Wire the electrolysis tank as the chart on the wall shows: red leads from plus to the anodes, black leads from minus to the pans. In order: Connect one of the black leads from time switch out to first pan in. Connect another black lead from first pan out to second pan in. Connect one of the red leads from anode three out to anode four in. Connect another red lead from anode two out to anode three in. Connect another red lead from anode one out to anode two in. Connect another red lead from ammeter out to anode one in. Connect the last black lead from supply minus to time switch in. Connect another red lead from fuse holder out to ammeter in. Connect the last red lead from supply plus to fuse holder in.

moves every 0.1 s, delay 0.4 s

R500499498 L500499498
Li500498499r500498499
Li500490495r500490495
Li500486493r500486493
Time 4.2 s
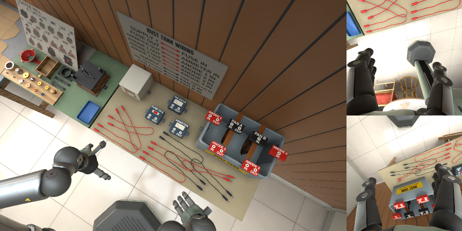C574 R517703216501600501434500575126t500425645i523574647m500574647r477574647e486643144 L421715261500600500566500425126t500576645i523426647m500426647r477426647e352642229

Li500480489r500480489
Li500484491r500484491
Li500487491r500487491
Li500491492r500491492
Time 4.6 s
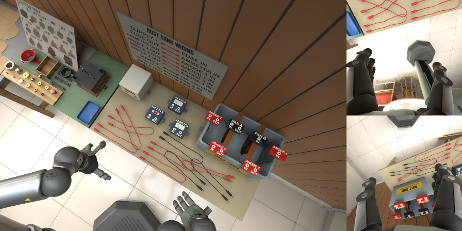C574 R517703216501600500434500575126t500425645i523574647m500574647r477574647e486643144 L421715261500600500566500425126t500576645i523419643m500426647r477419643e352642229

hold
hold
Ri500503499r500503499
Ri500511495r500511495 Li500499500r500499500
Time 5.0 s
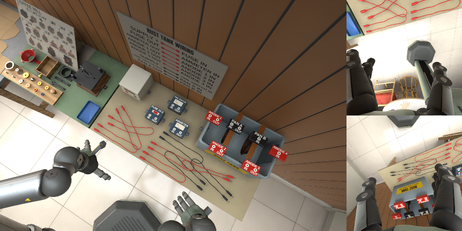C574 R517703216501600500434500575126t500425645i523574647m500574647r477574647e486643144 L421715261500600500566500425126t500576645i523402633m500426647r477402633e352642229

Ri500517491r500517491
Ri500520489r500520489
hold
Ri500513490r500513490
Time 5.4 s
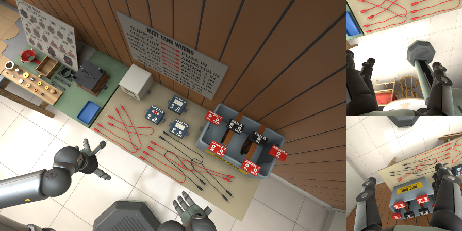C574 R517703216501600500434500575126t500425645i523577646m500574647r477577646e486643144 L421715261500600500566500425126t500576645i523397629m500426647r477397629e352642229

Ri500507494r500507494
Ri500504497r500504497
Ri500505496r500505496
R501505496502499499500t500504500m500496500 L501502501501498498500t500496500m500504500
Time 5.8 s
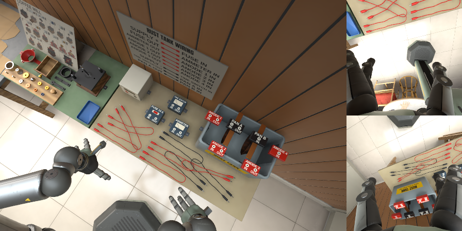C574 R517703216501600500434500575126t500424645i523598634m500574647r477598634e486643144 L421715261500600500566500425126t500576645i523398629m500426647r477398629e352642229

R502512494505497498500t500507500m500493500e529497475 L504506503501495496500t500493500m500507500
R505520492509495497500t500510500m500490500e543499461 L508512506501492493500t500490500m500510500
R507528490512493496500t500511500m500490500e552506452 L511517509502489490500t500489500m500511500
R507532489515491495500t500510500m500489500e554515452 L512520512501487488500t500491500m500511500
R506532490515491494500t500508500m500489500e549520455 L512521513501486486500t500492500m500511500
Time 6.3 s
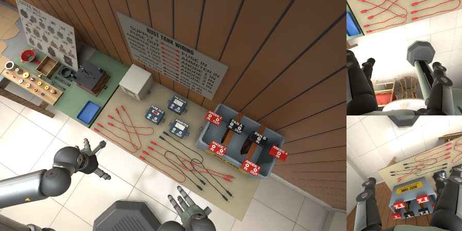C574 R518705215502600502433500574126t500426645i523601631m500571647r477601631e492642138 L422716262502600500568499426126t500574645i523398629m500428647r477398629e350643230

R506532489515491493500t500506499m500489499e540521459 L512521513500486486500t500494500m500511500
R506533489515491492500t500506499m500489499e533521461 L512521512500486486500t500494500m500511500
R507533489515492492500t500506499m500489498e527522465 L512520512499487487500t500494499m500511498
R508534488515492492500t500507500m500489494e525523467 L513521512498487487500t500493499m500511493
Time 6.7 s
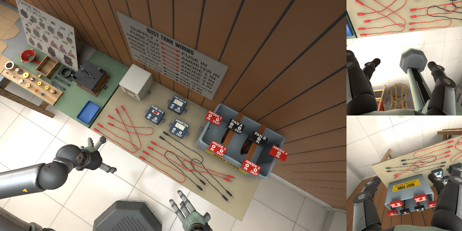C574 R521717212507598521425492565103t500438646i523601631m500559647r477601631e514647119 L427724266517599503578488439103t500562646i523398629m500441647r477398629e342655239

R508533489514492492500t500508500m500489490 L513521512498487487500t500492499m500511489
R508535489514492491500t500509500m500489487 L513522512498487486500t500491499m500511486
R507534489514493490500t500510496m500490489 L512521512497488486500t500491497m500510490
R507533489514493490500t500510494m500490494 L512521512496488486500t500491494m500510494
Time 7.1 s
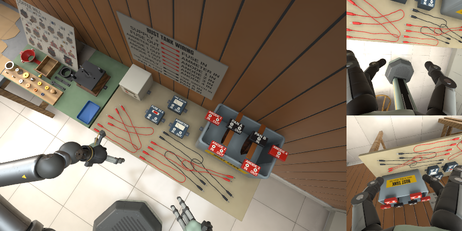C574 R524731209515589543416488553083t500445645i523601631m500545646r477601631e526656103 L433733273535593507585471456083t500555646i523398629m500455646r477398629e334670246

R506533490514493490500t500509491m500489498 L512521512496488486500t500491491m500511498
R507533491514494490500t500509488m500490499e520555471 L513521512495489486500t500490488m500510499
R507528492512495491500t500509489m500494500e516555472 L513521511495490486500t500490489m500505500e505588508
R506521493509497492500t500509492m500495499 L513522511494490486500t500490492m500505500e509586500
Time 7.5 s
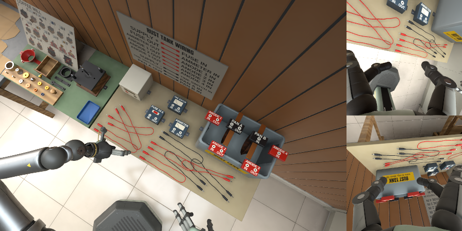C574 R528746205520576562409491541059t500454644i523601631m500531632r477601631e535669091 L439742279552585511584452474060t500546644i523398629m500469632r477398629e329690252

R503512495506498495500t500508496m500497500 L512523511493490486500t500492496
Rt500507499 L512522512493490486500t500493499
Rt500506500 L510518510494492488500t500494501
Rt500507501 L507514508495494490500t500493501
